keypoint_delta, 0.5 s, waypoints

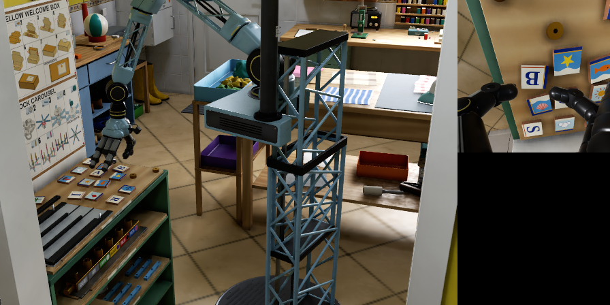R -437 924 2073, -4 100 -7, -49 -8 -87, 48, tips 0 -37 159, 30 123 159, 0 34 160, -30 122 159. Base. Camera 978, 0 40 92, 100 1 0

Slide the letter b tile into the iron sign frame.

R499530499502500503497500496t500500500i500503498m500500501r500503497 B500500500
